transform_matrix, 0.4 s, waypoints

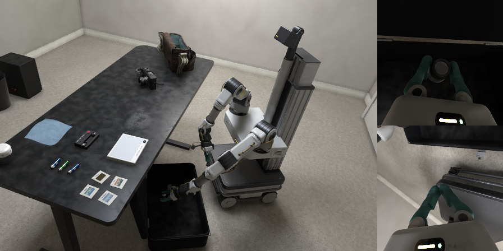R 319 83 381, -11 49 -87, 18 -85 -50, 0. L 602 181 193, 78 -26 -57, -32 -95 0, 32. Camera 815 1239 1578, -23 -76 -61, -97 21 10
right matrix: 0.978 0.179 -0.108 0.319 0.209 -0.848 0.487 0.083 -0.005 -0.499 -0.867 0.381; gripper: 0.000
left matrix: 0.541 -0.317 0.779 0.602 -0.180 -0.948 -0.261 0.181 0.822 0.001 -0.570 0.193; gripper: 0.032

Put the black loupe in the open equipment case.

right matrix: 0.978 0.180 -0.108 0.319 0.209 -0.848 0.487 0.084 -0.004 -0.499 -0.867 0.286
left matrix: 0.540 -0.317 0.780 0.602 -0.179 -0.949 -0.261 0.181 0.822 0.001 -0.569 0.099; gripper: 0.029
